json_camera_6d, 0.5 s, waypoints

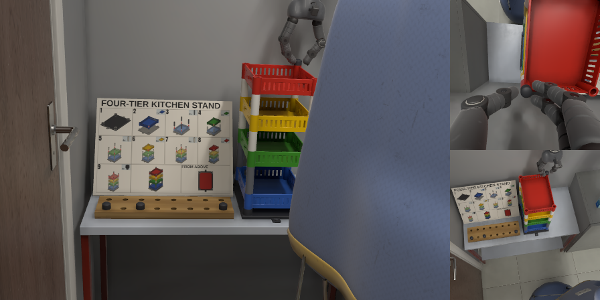R 223 -277 1564, -11 95 30, -99 -7 -12, 23, tips 0 -24 176, 15 23 178, -15 22 178. Camera 641, 5 -95 -31
{"arm": {"position": [0.223, -0.277, 1.564], "rotation": [0.094, 0.313, -0.945, -0.990, -0.073, -0.123], "gripper": 0.023, "thumb": [0.000, -0.024, 0.176], "index": [0.015, 0.023, 0.178], "middle": [-0.015, 0.022, 0.178]}}

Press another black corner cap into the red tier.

{"arm": {"position": [0.211, -0.315, 1.544], "rotation": [0.095, 0.313, -0.945, -0.990, -0.072, -0.123], "gripper": 0.023, "thumb": [0.000, -0.024, 0.176], "index": [0.015, 0.023, 0.178], "middle": [-0.015, 0.022, 0.178]}}
